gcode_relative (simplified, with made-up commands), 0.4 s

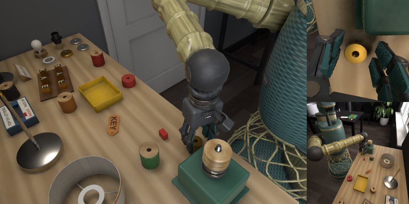R 446 278 42, 0 0 -100, 89 46 0, 52. Camera 495 660 547, 12 -71 -69, -99 -12 -6

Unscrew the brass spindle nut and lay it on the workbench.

G91 G1 X0.6 Y0.1 Z-15.5
